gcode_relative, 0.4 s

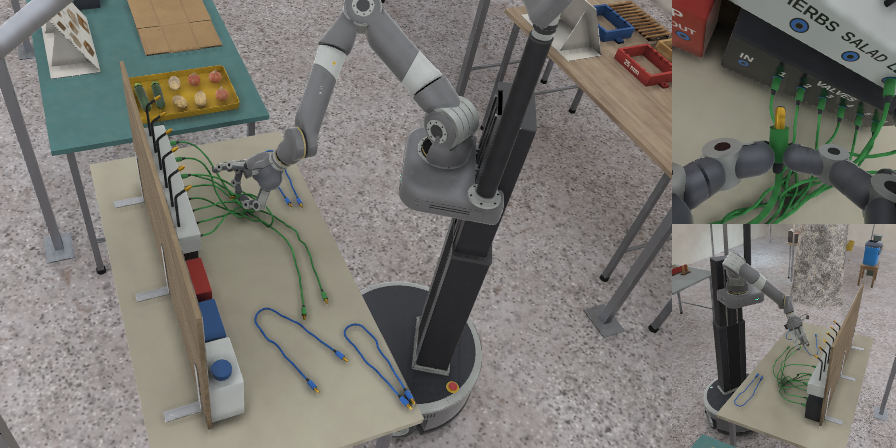R 621 143 1045, 61 9 -79, 63 -66 41, 6, tips 0 -19 158, 30 95 176, 0 9 161, -30 94 176. Base. Camera 231 1498 2454, 5 -68 -73, -98 -17 9

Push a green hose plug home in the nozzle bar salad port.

G91 G1 X44.6 Y-28.9 Z-6.3 A-5.7 B-5.7 C-10.5 S0.0
